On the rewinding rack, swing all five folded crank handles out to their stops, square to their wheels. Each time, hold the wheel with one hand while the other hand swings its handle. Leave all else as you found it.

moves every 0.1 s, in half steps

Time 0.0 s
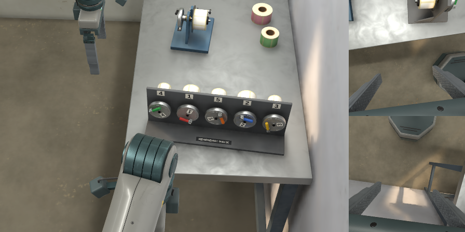C551 R489735367500600500504500600128e456703296 L446758516500600500496500400128e362682530

R496498497500500500460 L496498497500500500460
R496500502502500499460 L496494497496500493460e484492499
R496500504504498498460 L497486499492500479460e458482496
R494502510505498497460e500496496 L497480499487502469460e432476494
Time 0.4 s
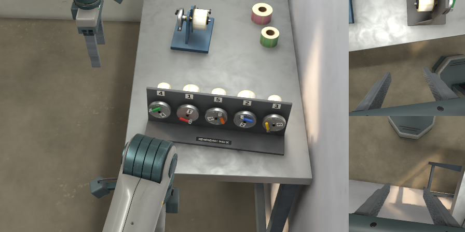C551 R489736368500600501504499600068e456703296 L446757516506600497495497400065e359680530

R490504521512496496460e497494486 L501468497482502460465
R487510538521494492466e497496477 L507458492480504454500
R483520560530490488500e497506470 L522452487480504450500
R477530580540486482500e497530468 L540454478482504451500
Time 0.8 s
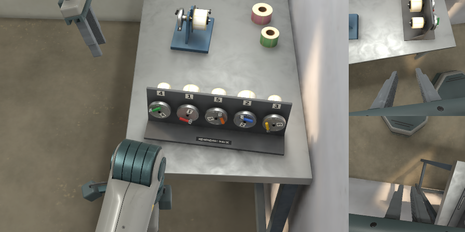C551 R487738375505599513500487599018e456703293 L448751515531594486491488401045e344676528

R474538600549482478500e498564470 L564466466487504455500
R470540615556478474500e496598475 L586480457490504462500
R468542625562478472500e493628486 L605490446494504470500
R467542630563478469500e487644495 L616494442497502477500
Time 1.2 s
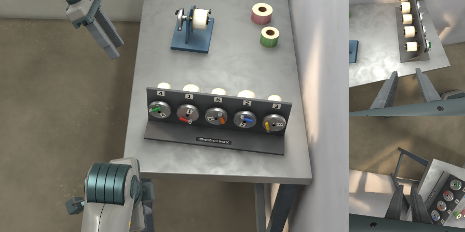C551 R482745394516589543484459590018e455716288 L463748508549585480486485402045e343682530

R466540624560482468500 L614494441501500484500
R467536613556484468500 L607494445504500491500
R468532603549486469500 L596494450506498495500
R472530597546488471500 L590496456506498499500e635680502
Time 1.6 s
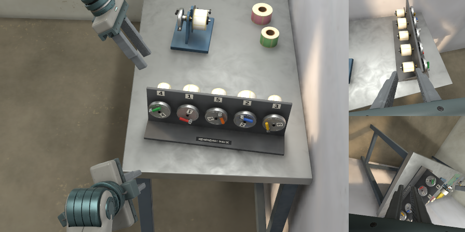C551 R477752413525568569467439572018e452738289 L481748499553583481485488402045e361698534

R473528594543488470500 L587496459507496501500
R473530594545490469500 L588494456507498501500
R471534604548490465500 L598494449510498502500
R468538612553492463500 L609494441513500503500
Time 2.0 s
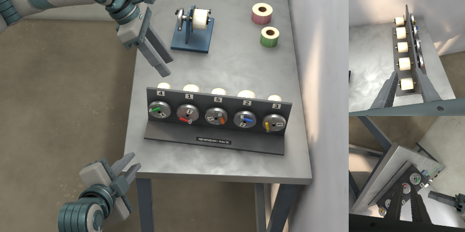C551 R474758430530543585452430553018e445758294 L496748492552584485486491401045e385725529

R466538615554494460500 L615492439513500505500
R467536608550496462500 L613492439513500505500
R470530593543498465500 L597492448513502503500
R475526575535498471500 L579494456510502502500
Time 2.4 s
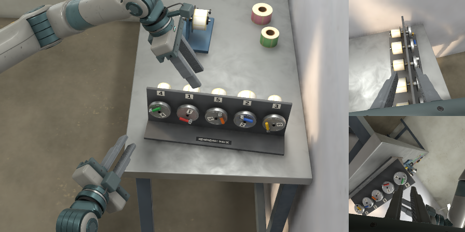C551 R469764448533512593436430532018e430782305 L515747482550586490485497401045e411733516

R482518554525500479500 L555494471509502500500
R487512533518500487500 L535496480
R491506518 L519496488
R495502507504500496500
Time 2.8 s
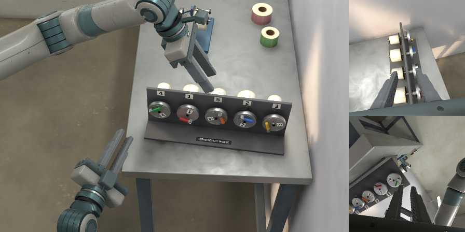C551 R467766454533501594430433525018e422790312 L521747479549587492485500401045e420733510

hold
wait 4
R498496496 L496496497
L495494498
hold
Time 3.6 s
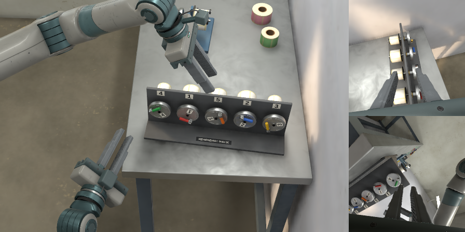C551 R467766454533500594430433525018e422790312 L521747479550586492485500401045e420733510

R496496497 L496496497
hold
hold
hold
L503506496
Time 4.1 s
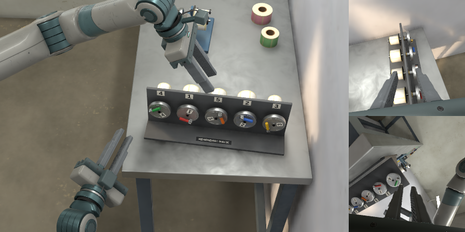C551 R467766454533500594430433525018e422790312 L521747479550586492485500401045e420733510

L509518496
L518536496
L527550496
L530558494500498500500
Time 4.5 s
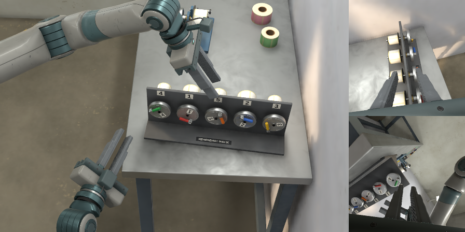C551 R467766454534500594430433525018e421790312 L525753479549587492485500401045e420735509

L532558493
L526550494
L519538497
L512520496
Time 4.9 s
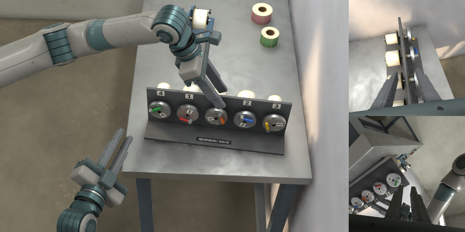C551 R467766454534500594430433525018e421790312 L529762478549587492486500401045e422739506

hold
hold
L496498497502500499460
L496498497502500499460
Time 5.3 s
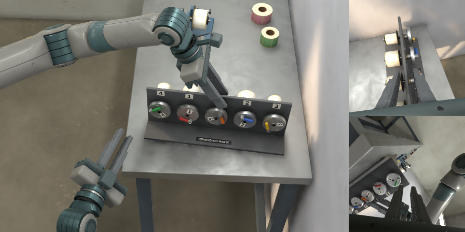C551 R467766454533500594430433525018e421790312 L530762478550587493486500401018e422739506

L497498499500500500467
hold
L497496495
L497490495
L495484494
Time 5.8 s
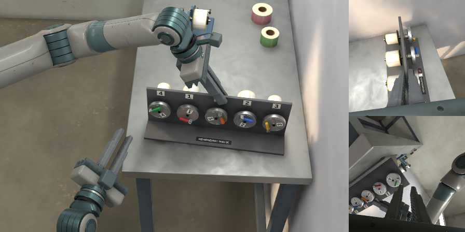C551 R467766454533500594430433525018e421790312 L530762478550587493485500401008e422739506

L488482488500504500500
L476482478500508500500
L456482461500514500500
L437482444500522500500
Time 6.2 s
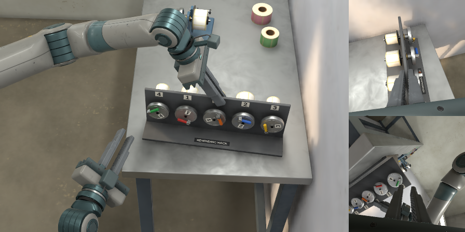C551 R468766454534500594430433525018e421790312 L527762476550586492483501401008e421739507

L427484434498528501500
R494494496 L427484434498530501500
R496496497 L439484441500528500500
L454484452500526500500
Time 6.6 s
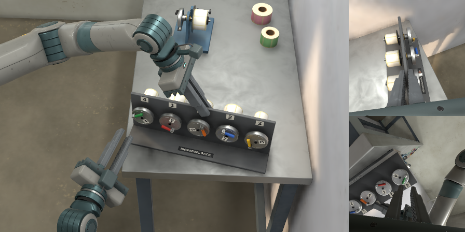C551 R467766454533500594430433525018e421790312 L518762467548587487472501404008e416741510

L471490470
L484496486498510501537
L491498496
hold
